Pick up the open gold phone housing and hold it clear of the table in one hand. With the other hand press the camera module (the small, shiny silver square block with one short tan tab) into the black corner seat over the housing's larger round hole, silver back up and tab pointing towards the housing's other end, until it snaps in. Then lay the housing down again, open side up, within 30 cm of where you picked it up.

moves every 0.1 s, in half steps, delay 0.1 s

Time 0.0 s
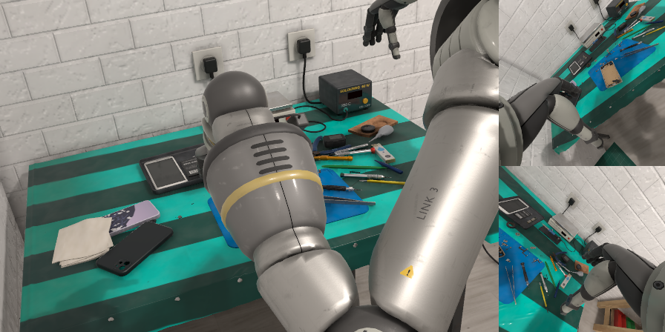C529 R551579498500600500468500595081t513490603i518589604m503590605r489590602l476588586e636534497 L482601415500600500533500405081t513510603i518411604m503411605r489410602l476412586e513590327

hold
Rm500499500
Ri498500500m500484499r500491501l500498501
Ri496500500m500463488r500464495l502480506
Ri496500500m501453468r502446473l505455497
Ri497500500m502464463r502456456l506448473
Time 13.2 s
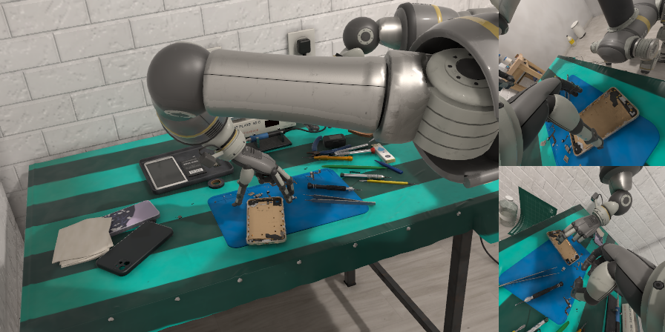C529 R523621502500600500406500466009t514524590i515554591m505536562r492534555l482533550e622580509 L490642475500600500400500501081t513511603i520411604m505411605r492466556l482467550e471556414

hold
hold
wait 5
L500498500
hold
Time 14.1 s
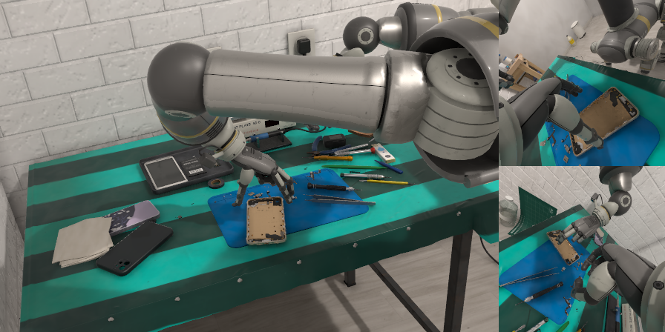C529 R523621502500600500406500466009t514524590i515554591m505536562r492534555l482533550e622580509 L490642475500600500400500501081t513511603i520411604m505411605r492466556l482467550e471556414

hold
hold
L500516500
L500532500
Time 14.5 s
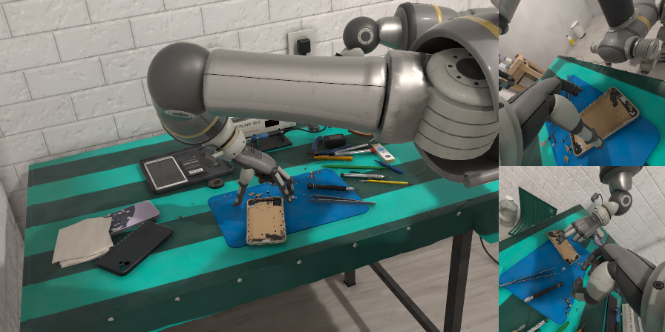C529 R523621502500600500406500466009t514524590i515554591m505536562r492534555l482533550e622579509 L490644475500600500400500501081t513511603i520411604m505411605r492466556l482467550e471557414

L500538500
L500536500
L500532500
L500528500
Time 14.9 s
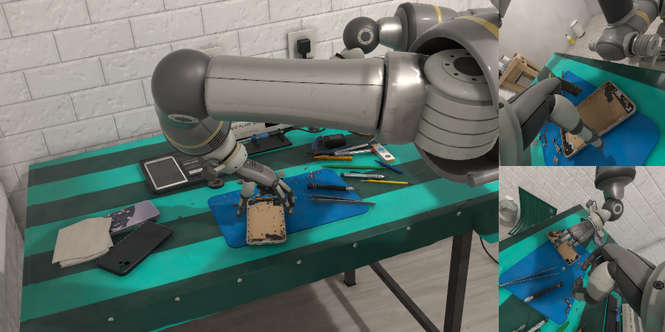C529 R523621502500600500406500466009t514524590i515554591m505536562r492534555l482533550e622580509 L490652475500600499400500501081t513511603i520411604m505411605r492466556l482467550e471560417

L500520500
L500512500
L500506500
L500504500
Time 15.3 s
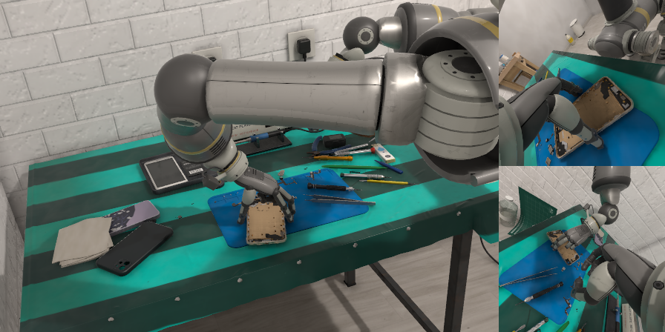C529 R523621502500600500406500466009t514524590i515554591m505536562r492534555l482533550e622579509 L490654475500600500400500501081t513511603i520411604m505411605r492466556l482467550e471562418

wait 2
Lt500498500i500504501m500502500
Lt500495501i500508501m500505500
hold
Lt500494501i500505500m500506500
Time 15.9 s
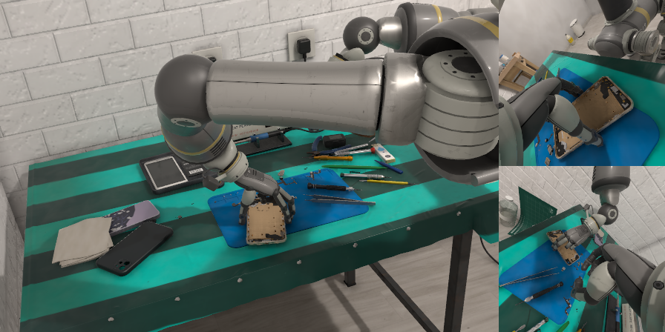C529 R523621502500600500406500466009t514524590i515554591m505536562r492534555l482533550e622580509 L490654475500600500400500501078t513507604i520418605m506413605r492466556l482467550e471562418

Lt500498500i500499500m500506500
Li500499500m500506500
Lm500506500
Lt500497501m500501501
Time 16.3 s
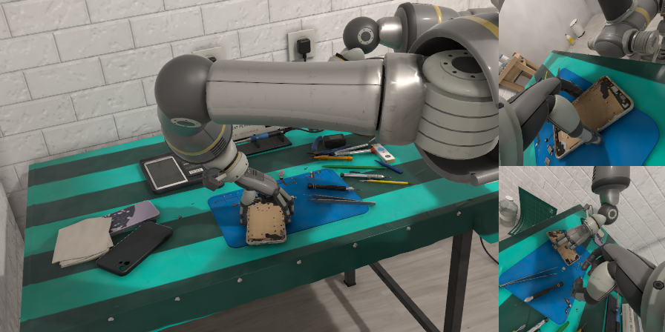C529 R523621502500600500406500466009t514524590i515554591m505536562r492534555l482533550e622580509 L490654475500600500400500501076t513506604i520417605m506418605r492466556l482467550e471562418

Lt500491502i500504501m500503501r500500499
Lt500486502i500506501m500505501r500500498l500500498
Lt500484501i500507501m500507500r500500497l501500498
hold
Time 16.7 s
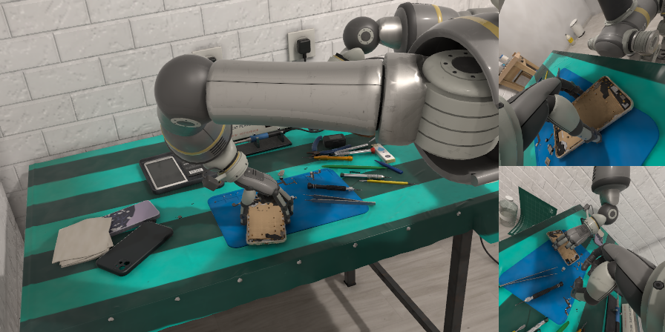C529 R523621502500600500406500466009t514524590i515554591m505536562r492534555l482533550e622580509 L490654475500600500400500501074t513503604i520417605m506417605r492467553l482467548e471562418

Lt500486501r500500498l501500498
Li499507501r500500498
Lr500500498l500500498
hold
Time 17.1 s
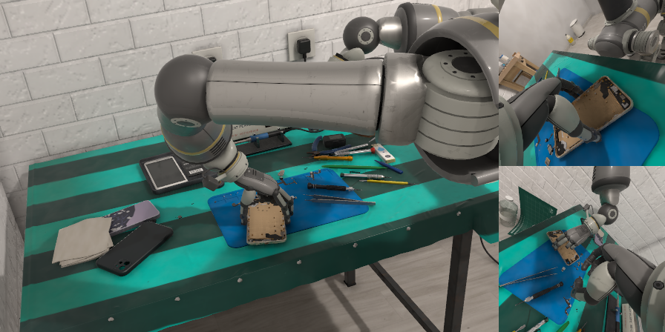C529 R523621502500600500406500466009t514524590i515554591m505536562r492534555l482533550e622580509 L490654475500600500400500501073t513503604i520418605m506417605r492467551l483467546e471562418

Li500507501r500500498l500500498
Lt500483501i500509501m500509500r500500498
L500500500501498502500t501474501i500513502m500514500l500499499
L500498500t501470500i499515502m500515500r500499498l500499499
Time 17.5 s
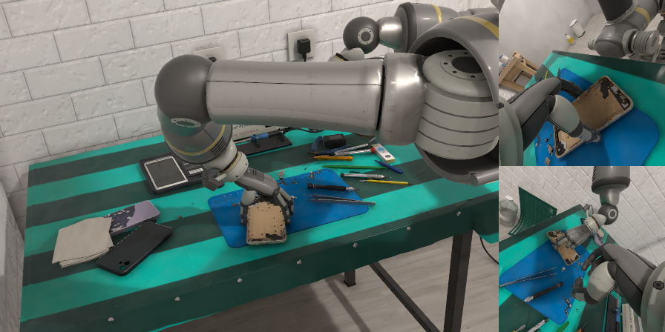C529 R523621502500600500406500466009t514524590i515554591m505536562r492534555l482533550e622580509 L490654475500600500400500500073t513503604i520418605m506418605r492467549l482467544e471562418

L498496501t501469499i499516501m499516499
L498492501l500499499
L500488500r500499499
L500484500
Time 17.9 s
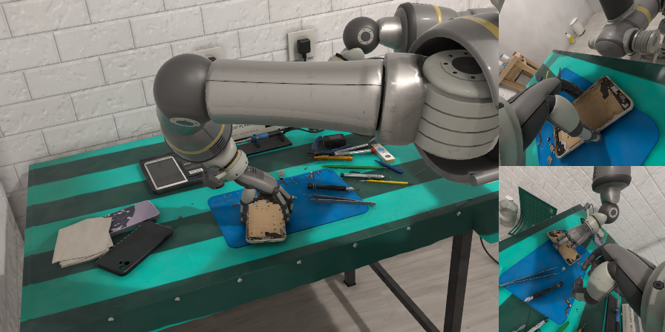C529 R523621502500600500406500466009t514524590i515554591m505536562r492534555l482533550e622580509 L490652475500600500400500500072t512503604i520418605m505418605r492466548l482466543e471561417

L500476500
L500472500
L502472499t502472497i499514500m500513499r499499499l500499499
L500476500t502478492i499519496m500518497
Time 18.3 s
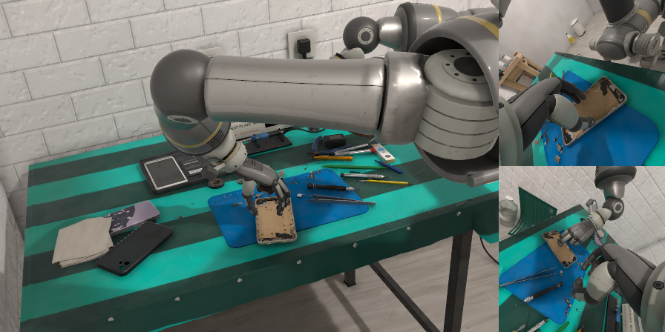C529 R523621502500600500406500466009t514524590i515554591m505536562r492534555l482533550e622580509 L490647475500600500400500500028t514474604i519434606m505433604r492465547l482465543e471559415

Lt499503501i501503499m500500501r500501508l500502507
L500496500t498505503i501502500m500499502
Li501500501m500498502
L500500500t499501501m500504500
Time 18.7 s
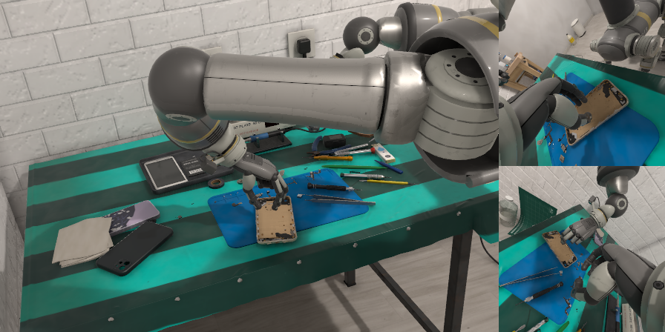C529 R523621502500600500406500466009t514524590i515554591m505536562r492534555l482533550e622580509 L490645475500600500400500500023t512474605i520440605m505437605r492466555l482467550e471558414

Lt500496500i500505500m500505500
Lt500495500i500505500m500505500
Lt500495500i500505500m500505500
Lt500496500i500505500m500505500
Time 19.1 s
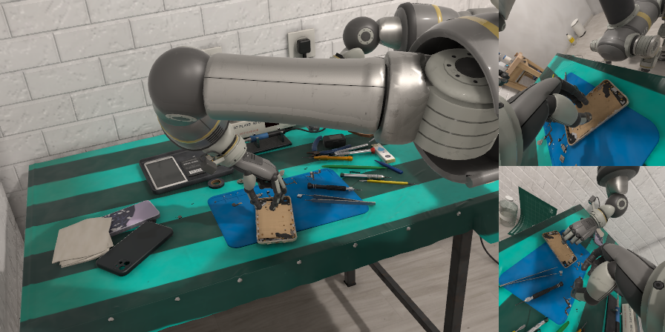C529 R523621502500600500406500466009t514524590i515554591m505536562r492534555l482533550e622580509 L490645475500600500400500500011t512469605i520447605m505444605r492466555l482467550e471558414

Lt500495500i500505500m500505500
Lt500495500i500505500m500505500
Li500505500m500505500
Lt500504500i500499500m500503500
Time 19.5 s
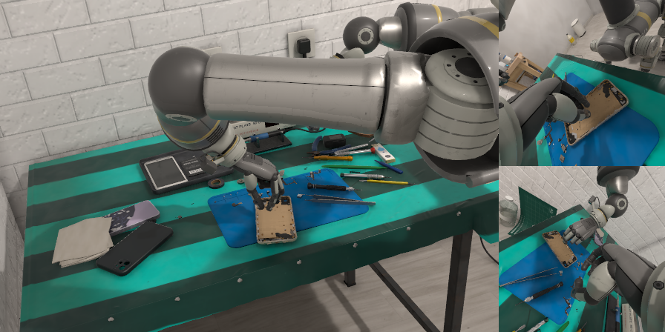C529 R523621502500600500406500466009t514524590i515554591m505536562r492534555l482533550e622580509 L490645475500600500400500500001t513465605i520452605m505449605r492466555l482467550e471558414

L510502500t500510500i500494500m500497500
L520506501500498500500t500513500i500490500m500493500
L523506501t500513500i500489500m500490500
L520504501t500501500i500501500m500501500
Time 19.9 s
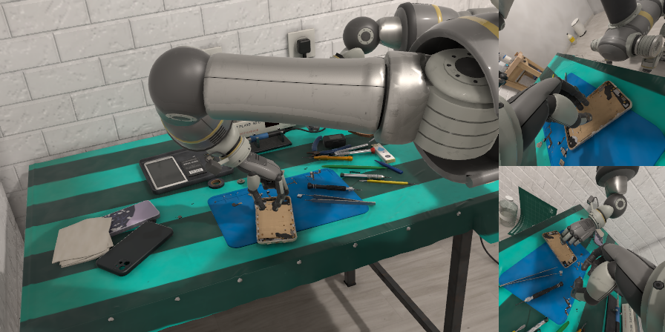C529 R523621502500600500406500466009t514524590i515554591m505536562r492534555l482533550e622580509 L493646475500600500400500499020t512476605i520444605m505444605r492466555l482467550e471558415

L513502501t500500499i500501500m500501500
Lt500502500i500499500m500499500
Lt500507500i500493500m500493500
Lt500511500i500490500m500490500
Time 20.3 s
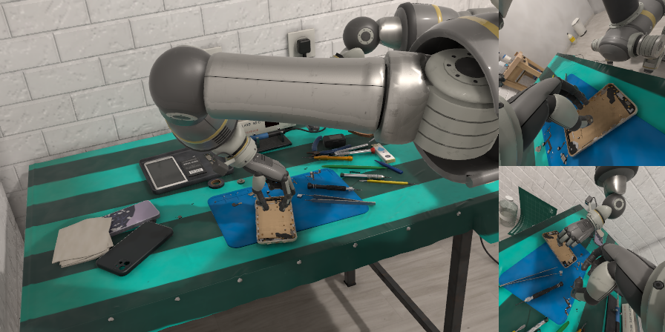C529 R523621502500600500406500466009t514524590i515554591m505536562r492534555l482533550e622580509 L495646475500600500400500499027t512480605i520441606m505441605r492466555l482467550e471558415

Lt500511500i500489500m500489500
Lt500512500i500488500m500488500
Lt500512500i500488500m500488500
Lt500512500i500489500m500488500
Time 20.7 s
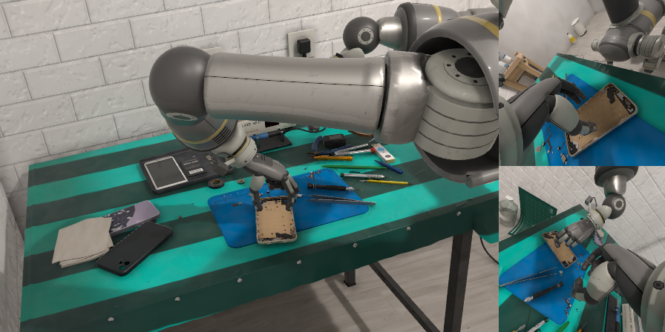C529 R523621502500600500406500466009t514524590i515554591m505536562r492534555l482533550e622580509 L495646475500600500400500499056t512495605i520426606m505426606r492466555l482467550e471558415

Lt500512500i500489500m500489500
Lt500511500i500489500m500489500
Lt500510499i500490499m500489500
hold
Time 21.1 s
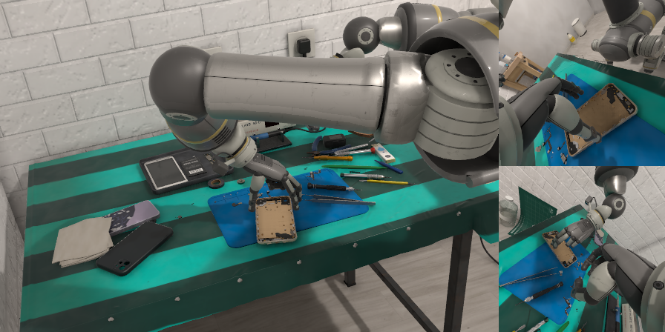C529 R523621502500600500406500466009t514524590i515554591m505536562r492534555l482533550e622580509 L495646475500600500400500499081t512507604i520414605m505414606r492466555l482467550e471558415

hold
hold
hold
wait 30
L500516500500498500500
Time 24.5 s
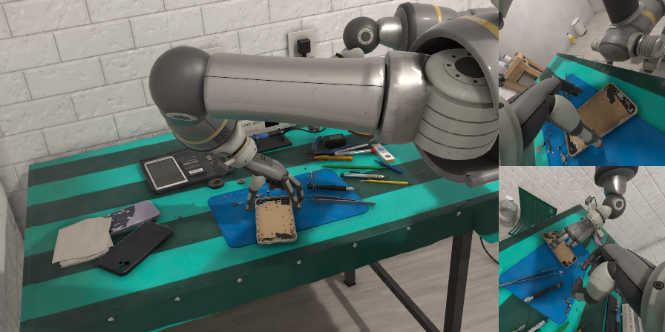C529 R523621502500600500406500466009t514524590i515554591m505536562r492534555l482533550e622580509 L495646475500600500400500499081t512510603i520413605m505410606r492466555l482467550e471558415

L498530501
L498534501
L500528500t500501500
L502520499
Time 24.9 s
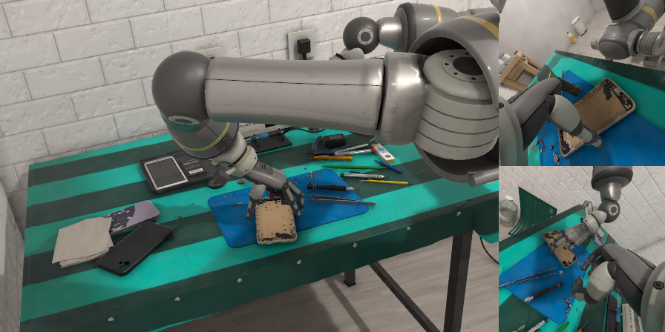C529 R523621502500600500406500466009t514524590i515554591m505536562r492534555l482533550e622580509 L494653475500600500400500498081t512510603i520413605m505410606r492466555l482467550e471561417

L500512500
L498508501499500498500
hold
Lm500501500
